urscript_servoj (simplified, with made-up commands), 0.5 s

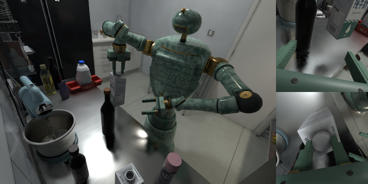R joints 125 42 -99 103 -108 117 141, 462 -196 345, 2 -1 -100, -86 51 -2, 35. L joints 96 34 -128 126 -26 -47 -49, 428 -20 174, 50 -83 -26, -86 -52 1, 96. Torso joints 326. Base. Camera 948 230 655, -72 -42 -56, -56 82 11
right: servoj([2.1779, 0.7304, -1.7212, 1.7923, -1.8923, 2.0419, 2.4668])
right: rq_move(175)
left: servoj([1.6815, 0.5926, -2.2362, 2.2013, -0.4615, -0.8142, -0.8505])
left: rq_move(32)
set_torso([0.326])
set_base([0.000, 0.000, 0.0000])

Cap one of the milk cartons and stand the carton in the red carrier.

right: servoj([2.1844, 0.7305, -1.7206, 1.7917, -1.8909, 2.0482, 2.4634])
right: rq_move(197)
left: servoj([1.6810, 0.5918, -2.2365, 2.2031, -0.4596, -0.8172, -0.8520])
set_base([0.005, -0.022, -0.0289])
